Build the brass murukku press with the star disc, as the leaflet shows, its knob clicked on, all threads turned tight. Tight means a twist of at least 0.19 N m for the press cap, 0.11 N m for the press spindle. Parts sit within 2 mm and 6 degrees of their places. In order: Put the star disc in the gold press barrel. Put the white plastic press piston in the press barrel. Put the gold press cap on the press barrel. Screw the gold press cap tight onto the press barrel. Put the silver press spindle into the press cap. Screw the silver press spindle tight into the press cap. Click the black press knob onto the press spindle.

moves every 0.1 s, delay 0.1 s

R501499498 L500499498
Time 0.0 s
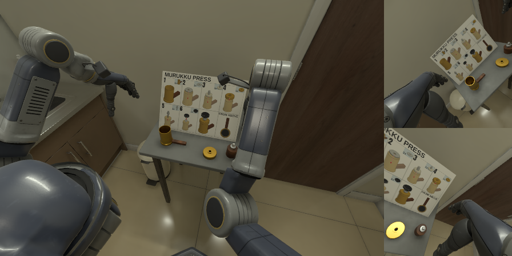C544 R545592353500600500543500590096t515488623i521606624m504606625r487607622l472604602e518596278 L438581359500600500457500410096t515512623i521394624m504394625r487393622l472396602e388582293 E526544

R501498498 L500497498
R501493499e500494500 L501493499e500494501
R500487499e500487500 L501487499e500488500
R500482498e500482500 L501482498e500483500
R500478498e500479501 L500477498e500480501
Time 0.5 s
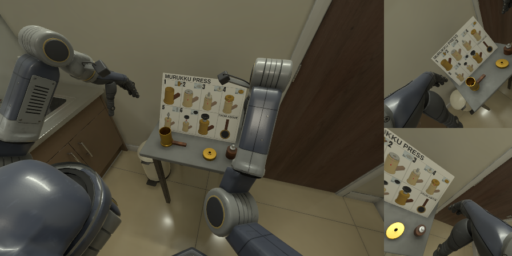C544 R545592352500600500543500590096t515488623i521606624m504606625r487607622l472604602e518596278 L438581359500600500457500410096t515512623i521394624m504394625r487393622l472396602e388582293 E526544

R501474498e501476502 L500474498e501477503
R501475499e501476502 L501475499e501477502
R501478499e500478500 L501478499e500479501
R501479499e500479500 L500479499e500480500
R500479498e500479500 L500479498e500480500
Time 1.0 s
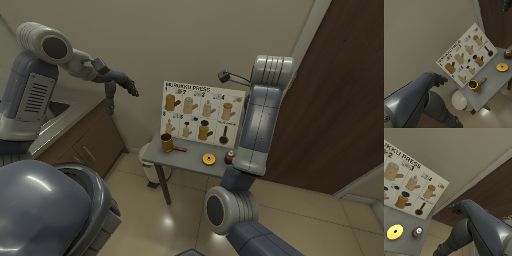C544 R545590353500600500543500590096t515488623i521606624m504606625r487607622l472604602e518595279 L438580359500600500457500410096t515512623i521394624m504394625r487393622l472396602e388581294 E526544

R500479498e500479500 L501478498e500479500
R500479498e500479500 L501478498e500479500
R501478499e500479500 L501478498e500480500
R501479499e500479500 L500479498e500480501
R501479498e500480500 L500479499e500481501
